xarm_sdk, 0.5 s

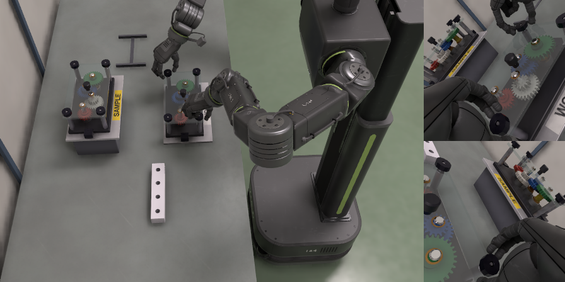R 536 -86 95, 0 0 -100, 86 50 0, 32, tips 13 17 104, 20 61 106, 5 61 105, -8 34 55, -18 33 50. L 444 100 95, 0 0 -100, -94 34 0, 32, tips 12 -17 105, 20 -62 105, 5 -62 105, -8 -34 56, -18 -33 50. Base. Camera 457 999 1173, -3 -60 -80, -100 5 0
right.set_servo_cartesian([535.9, -85.9, 94.8, -179.9, -0.1, 120.3])
right.set_gripper_position(334)
right.move_thumb(12.7, 16.9, 104.4)
right.move_index(19.8, 61.1, 105.5)
right.move_middle(4.8, 61.3, 104.7)
right.move_ring(-8.0, 33.9, 55.4)
right.move_little(-17.8, 33.0, 50.2)
left.set_servo_cartesian([443.8, 100.2, 94.8, 180.0, -0.1, -110.0])
left.set_gripper_position(338)
left.move_thumb(12.5, -17.2, 104.6)
left.move_index(20.5, -61.7, 104.9)
left.move_middle(4.9, -61.9, 105.3)
left.move_ring(-8.2, -33.6, 55.6)
left.move_little(-17.8, -32.8, 50.3)
base.move(0.0, 0.0, 0.0)

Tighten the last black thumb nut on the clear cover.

right.set_servo_cartesian([536.3, -85.3, 95.5, -179.7, -0.1, 109.5])
right.set_gripper_position(214)
right.move_thumb(12.7, 22.9, 104.4)
right.move_index(19.9, 52.6, 105.6)
right.move_middle(5.2, 54.8, 105.3)
right.move_little(-17.6, 33.2, 50.3)
left.set_servo_cartesian([444.0, 101.2, 95.2, 179.9, -0.1, -115.2])
left.set_gripper_position(221)
left.move_thumb(12.6, -24.0, 104.6)
left.move_index(19.6, -56.4, 104.9)
left.move_middle(4.9, -54.9, 105.3)
left.move_ring(-8.2, -33.6, 56.3)
left.move_little(-17.2, -32.3, 49.9)
base.move(-0.2, 0.0, 0.0)
